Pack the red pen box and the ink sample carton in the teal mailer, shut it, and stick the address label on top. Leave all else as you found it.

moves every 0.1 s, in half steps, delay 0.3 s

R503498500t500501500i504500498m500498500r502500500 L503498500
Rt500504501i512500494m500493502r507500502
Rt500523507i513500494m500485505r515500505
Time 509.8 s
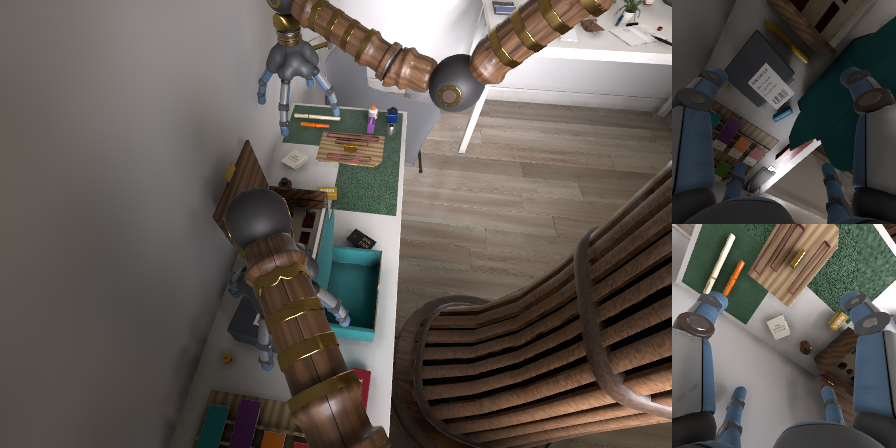C556 R469651455500600500474500403195t500390679i609500679m500609679r391500679e559604406 L473658311500600500526500597196t500610679i610500679m500390679r390500679e522592219

Rt500524507i514500493m500485504r515500504
Rt500519504i512500493m500485503r515500503
Rt500509501i510500494m500484503r516500503
Rt500506500i509500493m500484502r516500502
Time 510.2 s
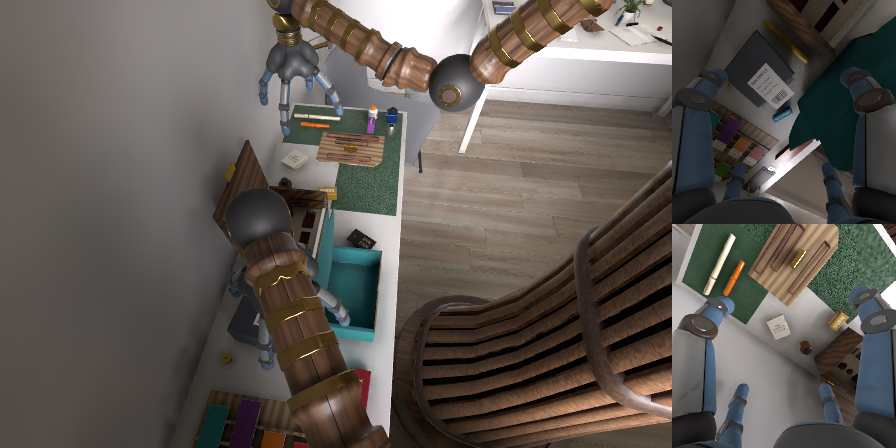C556 R469651455500600500474500403175t500405684i621500674m500599682r401500682e559604406 L473658311500600500526500597196t500610679i610500679m500390679r390500679e522592220

Rt500506499i509500493m500486501r516500501
Rt500506499i508500493m500490500r516500500
Rt500507499i505500496m500492499r516500500
Rt500508499m500494499r515500499
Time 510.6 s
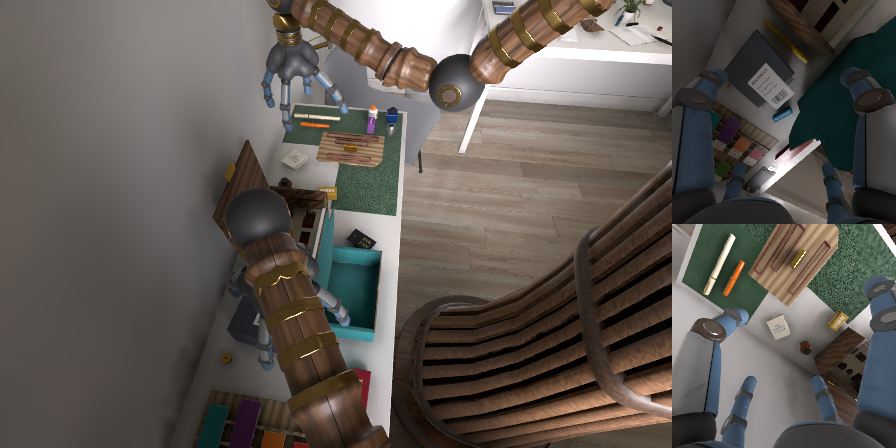C556 R469651455500600500474500403140t500420686i633500666m500580685r420500685e559604406 L473658311500600500526500597196t500610679i610500679m500390679r390500679e522592220

Rt500508499m500494499r515500499
Rt500507499m500494499r515500498
Rt500506498m500495498r515500497
Rt500506498m500495499r515500497
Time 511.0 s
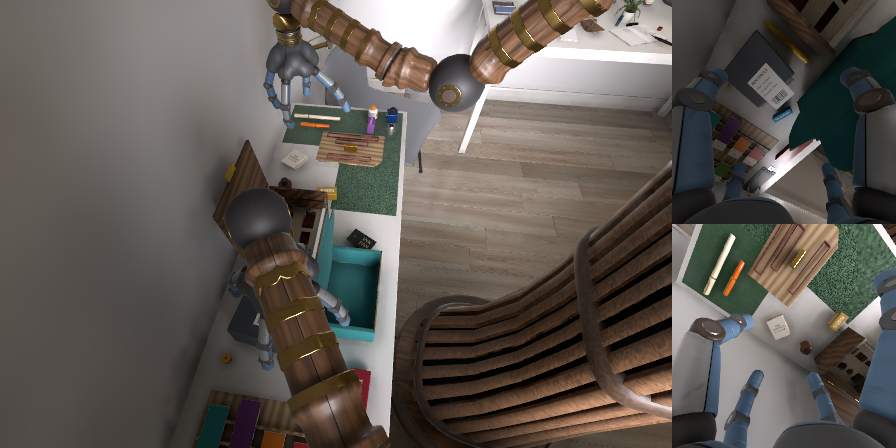C556 R469651455500600500474500403120t500430684i639500661m500570684r440500685e559604406 L473658311500600500526500597196t500610679i610500679m500390679r390500679e522592220

Rt500506497m500495498r515500496
R504498499t500507496m500495498r514500495
Rt500506497m500496498r514500495
Rm500496498r514500495
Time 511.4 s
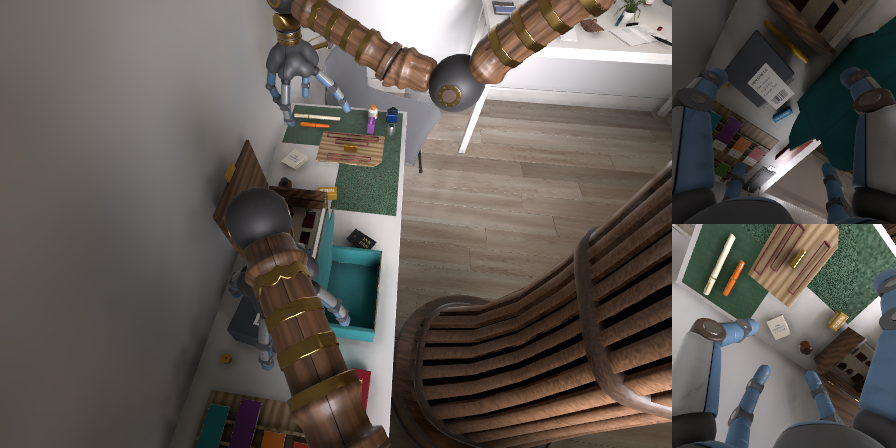C556 R469651455500600500474500403105t500438682i639500661m500563683r458500682e559604406 L473658311500600500526500597196t500610679i610500679m500390679r390500679e522592220

Rt500501500m500496498r513500494
Rr513500493
R502502499500502500500r513500492 L502496499t500497500i497500500m500503500r504500500
R503518498500510503500r512500492 L502480499t500491500i491500500m500509500r509500500
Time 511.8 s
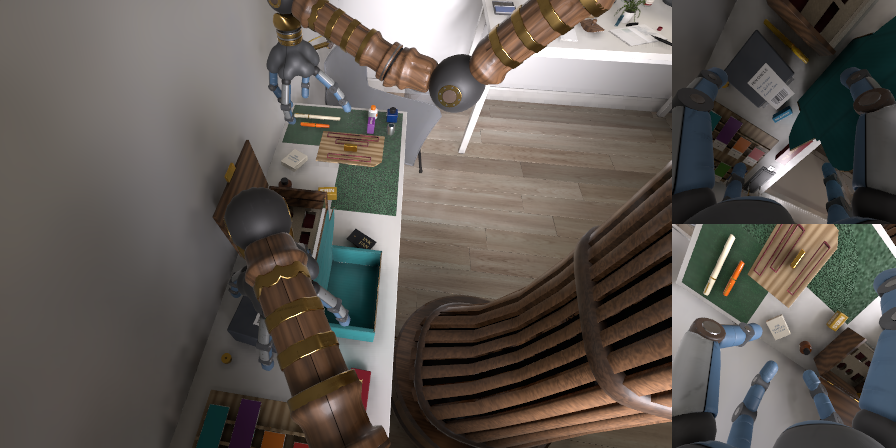C556 R470651455500600500474500403092t500445679i639500661m500557680r475500676e559604406 L473658311500600500526500597196t500610679i610500679m500390679r390500679e522592220

R503542498499520506500r512500492 L502462499t500488500i488500500m500512500r512500500
R492572499500532510500r511500491 L503440500t500490500i489500500m500511500r511500500e480484499
R478594501500540510500r511500491 L503424500t500493500i489500500m500511500r511500500e473478500
R472602502500538510500r510500491 L503418500t500495500i489500500m500511500r511500500e472478502
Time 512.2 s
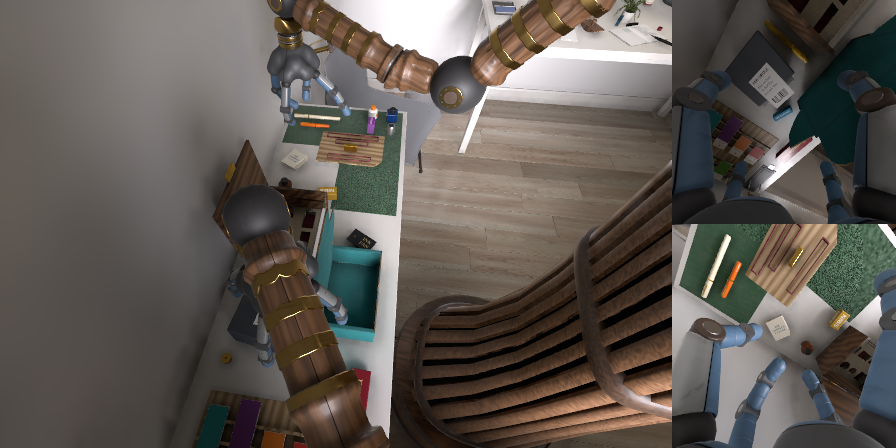C556 R470654455499600500469499405090t500445679i639500661m500555679r491500666e559605406 L473655311500600500526500597187t500603679i603500679m500397679r397500679e522592219

R471596504501530509500r510500490 L503424500t500495500i489500500m500511500r511500500e473478504
R478574501502516506500r509500490 L501442502t500494500i489500500m500511500r511500500e473478504
R489546498r509500490 L503462500t500492500i489500500m500511500r511500500e472472498
R496518498r508500489 L503480498t500492500i489500500m500511500r511500500e478478496
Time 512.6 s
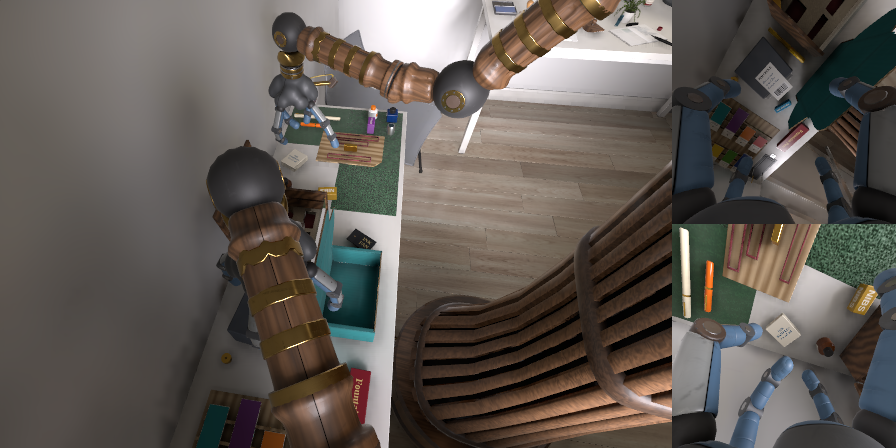C556 R464675455493600500444496417091t500445679i639500661m500555679r504500655e561606404 L473639311500600500526500597162t500593679i588500679m500412679r412500679e518588218

R500502497501500502500r508500489 Lt500491500i488500500m500511500r512500500
R502498499r507500489 L503498500t500491500i488500500m500512500r512500500
Rr507500489 Lt500491500i488500500m500512500r512500500
Rr506500489 Lt500491500i488500500m500512500r512500500
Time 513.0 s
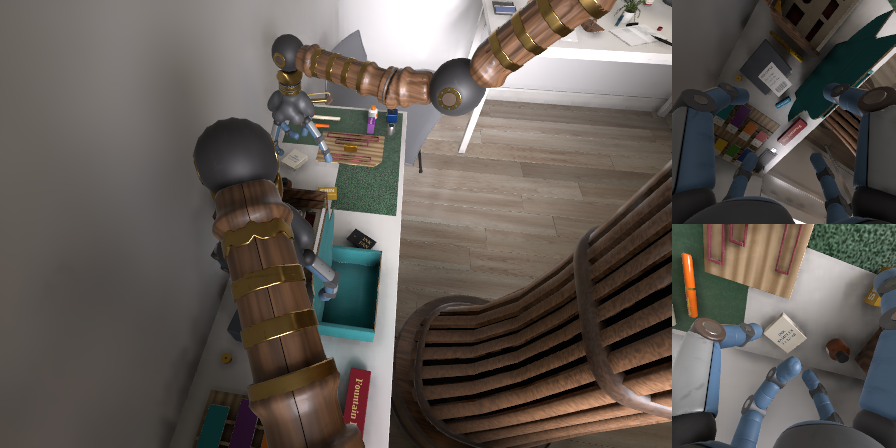C556 R461684455492600501440496420091t500445679i639500661m500555679r515500642e559605404 L473632311500600500526500597139t500583679i575500679m500425679r425500679e513583217

R503498500r506500488 Lt500491500i495500500m500505500r505500500
Rr504500489 Lt500489500i495500500m500505500r505500500
Rr502500492 L506498501t500488500m500504500
Rr501500494 Lt500497499i494500499m500506499r506500499
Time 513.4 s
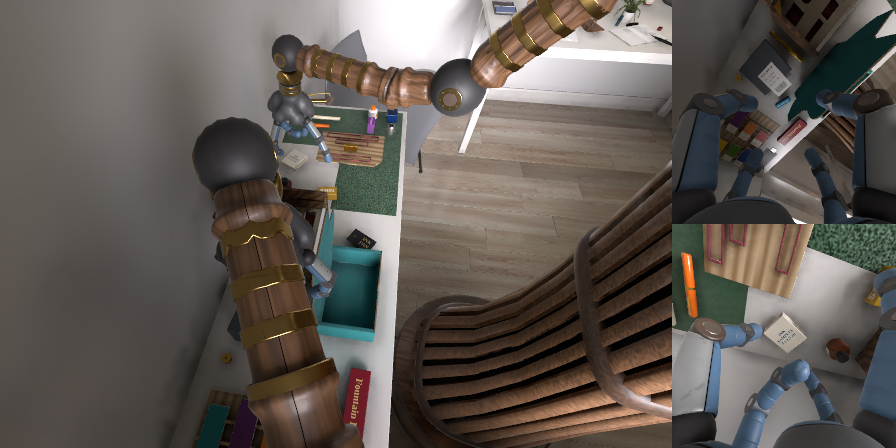C556 R461684455491600501440496420091t500445679i639500661m500555679r523500628e559605404 L473632311500600500526500597113t500571679i561500679m500439679r440500679e513583217

Rr500500495 Lt500490498i482500496m500518496r518500496
Rr500500495 Lt500499500i499500500m500501500r501500500
Rr500500498 Lt500497501i505500501m500495501r495500501
R502512499r500500498
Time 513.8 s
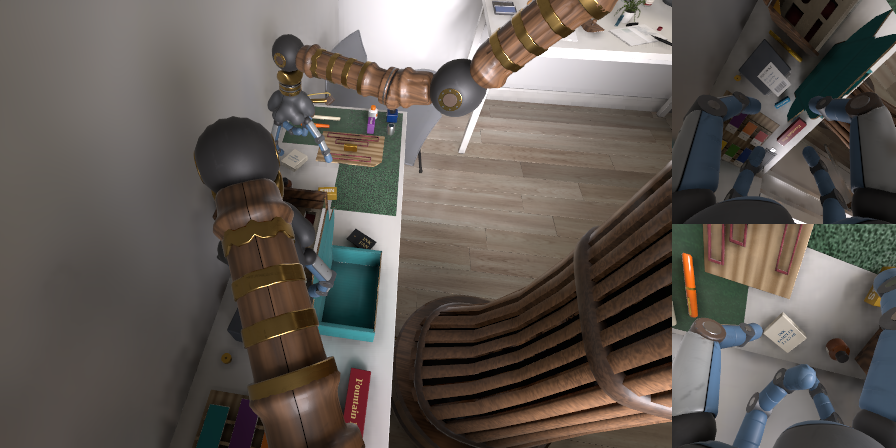C556 R461684455491600501440496420091t500445679i639500661m500555679r526500618e559605404 L473632311500600500526500597097t500561679i555500679m500445679r445500679e513583218

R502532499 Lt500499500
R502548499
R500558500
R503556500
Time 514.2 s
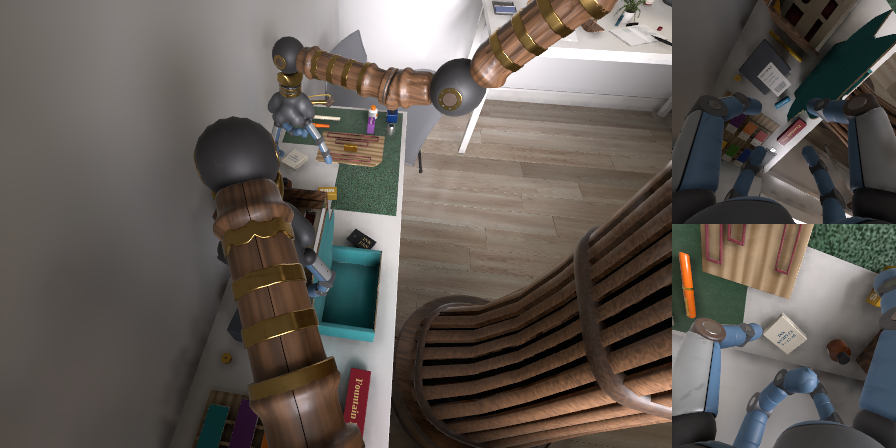C556 R461687455491600501440496420091t500445679i639500661m500555679r526500614e559605404 L473632311500600500526500597093t500557679i556500679m500444679r444500679e513583218

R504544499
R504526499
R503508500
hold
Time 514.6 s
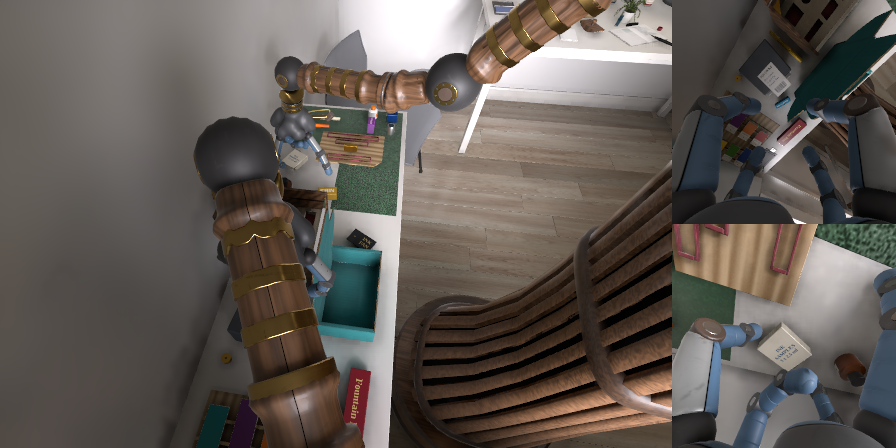C556 R461699455492600501440496420091t500445679i639500661m500555679r526500614e557603406 L473632311500600500526500597094t500557679i557500679m500443679r444500679e513583218

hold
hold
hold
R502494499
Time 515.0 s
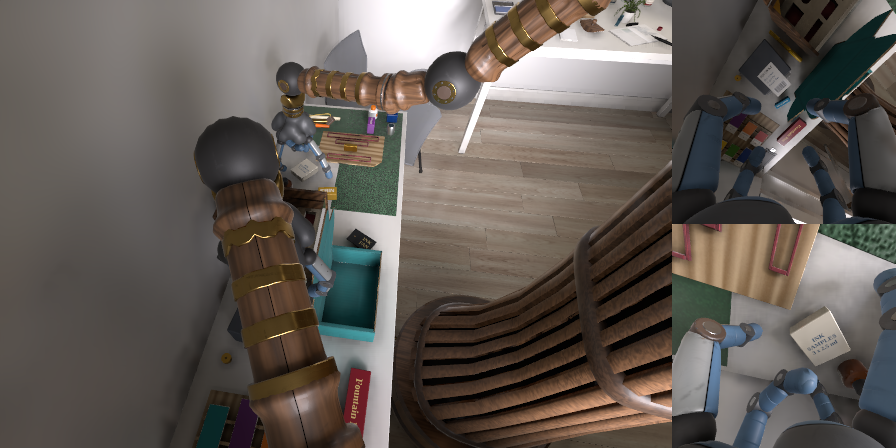C556 R461701455491600501440496420091t500445679i639500661m500555679r526500614e556603406 L473632311500600500526500597094t500557679i557500679m500443679r444500679e513583218

R502476499
R503460498500498500500
R507458495500488500500
R510468490500474497500
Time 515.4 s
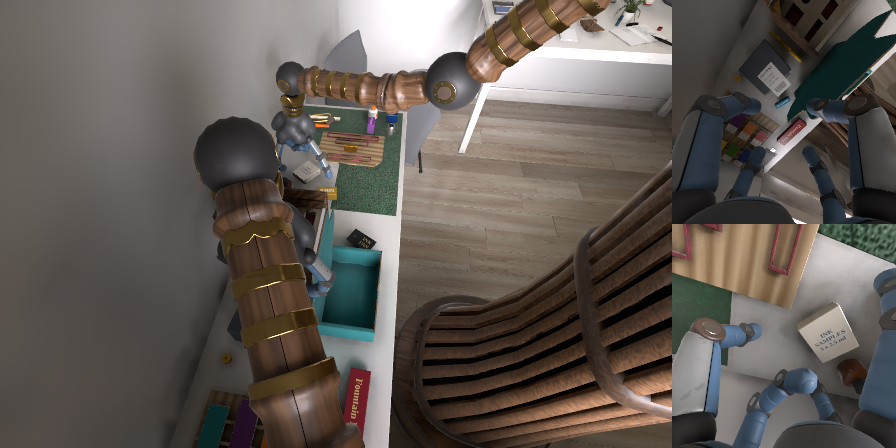C556 R461700455491600501440496420091t500445679i639500661m500555679r526500614e556603406 L473632311500600500526500597094t500557679i557500679m500443679r444500679e513583218

R514482488502454496500
R512490486502440496500
R513496484501436494500
R515496480501434494500
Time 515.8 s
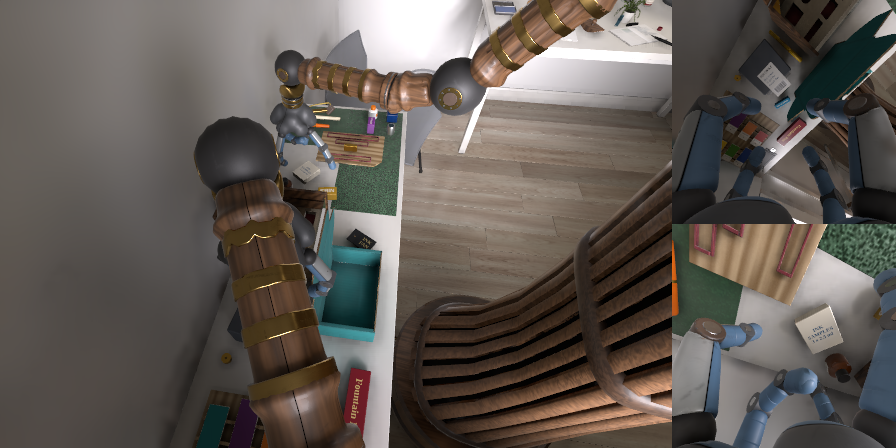C556 R462693454492600501453497412091t500445679i639500661m500555679r526500614e559605405 L473632311500600500526500597094t500557679i557500679m500443679r444500679e513583218

R518498480502434496500
R516498481502436496500
R514496482504436495500
R514496482504434495500
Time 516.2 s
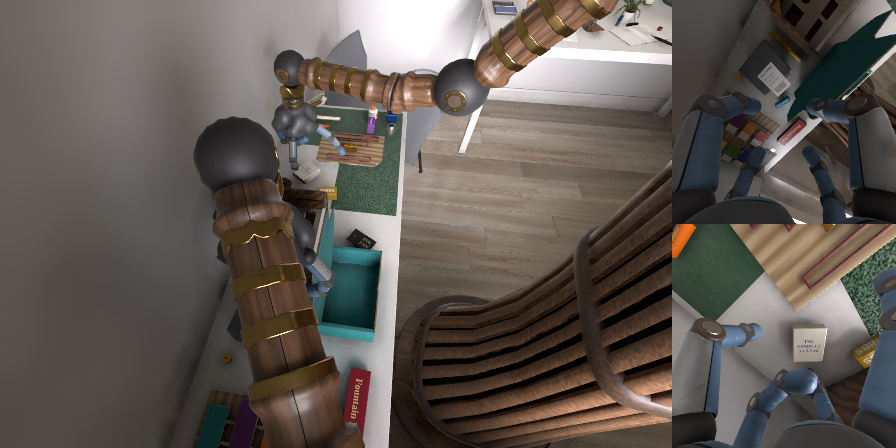C556 R465692450496600499502499400091t500445679i639500661m500555679r526500614e561606406 L473632311500600500526500597094t500557679i557500679m500443679r444500679e513583218

R514498482502438496500
R514504485500446497500
R510520490500464497500
R505534494500482497500
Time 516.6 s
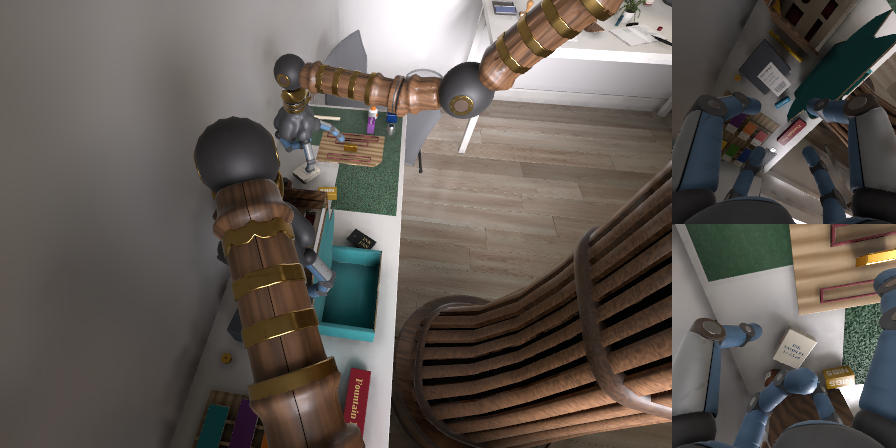C556 R468691446500600501550501414091t500445679i639500661m500555679r526500614e564608405 L473632311500600500526500597094t500557679i557500679m500443679r444500679e513583218

R503540498500492500500
R502536499
R504520499
hold
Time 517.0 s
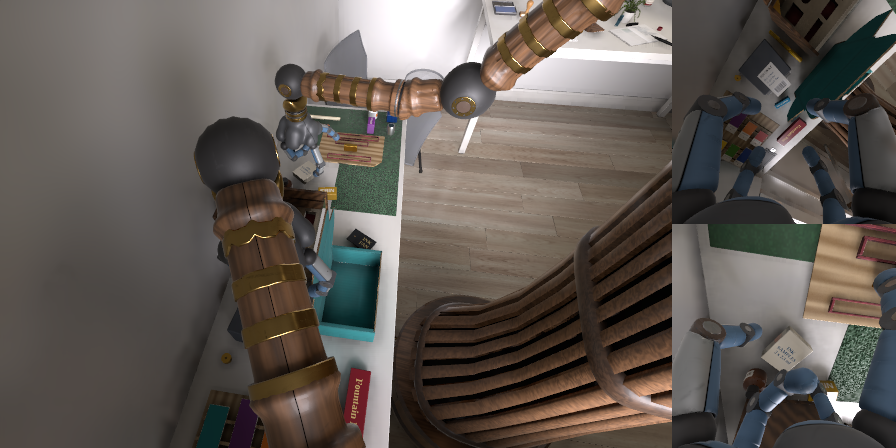C556 R470697444502600501570500428091t500445679i639500661m500555679r526500614e565608406 L473632311500600500526500597094t500557679i557500679m500443679r444500679e513583218

hold
R502500499
hold
hold
